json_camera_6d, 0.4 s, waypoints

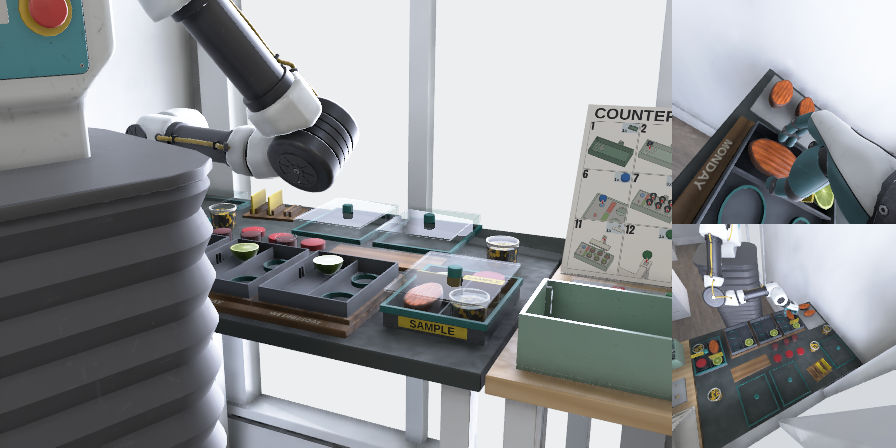R -347 32 1269, 1 96 27, -88 -12 45, 52, tips 15 13 125, 24 80 126, 7 80 125, -10 40 66, -21 39 59. Base. Camera 439, -2 -96 -28
{"arm": {"position": [-0.347, 0.032, 1.269], "rotation": [-0.469, 0.243, -0.849, -0.883, -0.123, 0.453], "gripper": 0.052, "thumb": [0.015, 0.013, 0.125], "index": [0.024, 0.080, 0.126], "middle": [0.007, 0.080, 0.125], "ring": [-0.010, 0.040, 0.066], "little": [-0.021, 0.039, 0.059]}, "base": [0.000, 0.000, 0.000]}

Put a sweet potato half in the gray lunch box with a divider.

{"arm": {"position": [-0.348, 0.031, 1.269], "rotation": [-0.469, 0.253, -0.846, -0.883, -0.123, 0.453], "gripper": 0.053, "thumb": [0.015, 0.013, 0.125], "index": [0.024, 0.080, 0.126], "middle": [0.007, 0.082, 0.125], "ring": [-0.010, 0.040, 0.066], "little": [-0.021, 0.039, 0.058]}, "base": [0.000, 0.000, 0.000]}
